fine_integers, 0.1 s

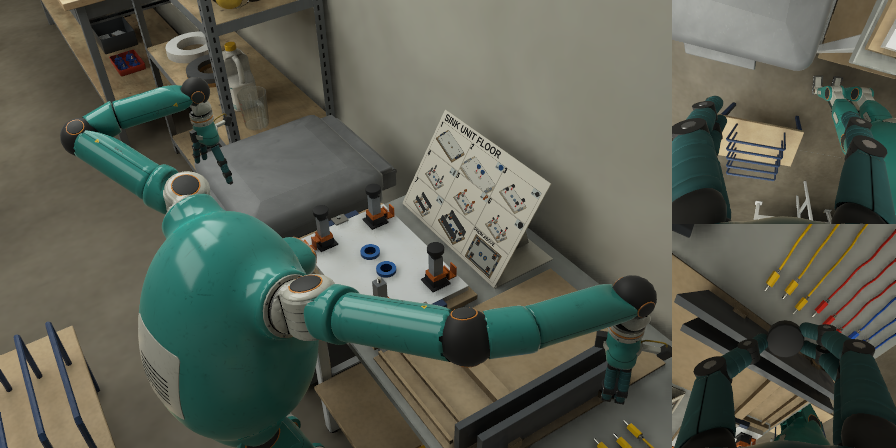R 411 -663 1022, 0 -1 -100, -85 -53 1, 32, tips 0 -25 145, 12 24 146, -12 25 146. L 221 454 1075, 0 0 -100, 0 -100 0, 126, tips 0 75 145, 12 -74 147, -12 -74 147. Base. Camera -443 -1043 2158, 44 63 -64, 77 -63 -9
41149,-66319,102239,27343,-15228,119,3237,0,-2489,14496,1151,2450,14618,-1152,2466,14640,22103,45380,107521,31410,-1,-13,12610,0,7511,14546,1151,-7407,14654,-1152,-7407,14654,0,0,0

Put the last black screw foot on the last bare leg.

40692,-63904,102401,27695,-14588,126,1743,0,-613,13812,1151,986,14214,-1152,794,14143,22080,45390,107525,31410,-1,-10,12610,0,7515,14544,1152,-7408,14653,-1152,-7408,14653,2,10,-1
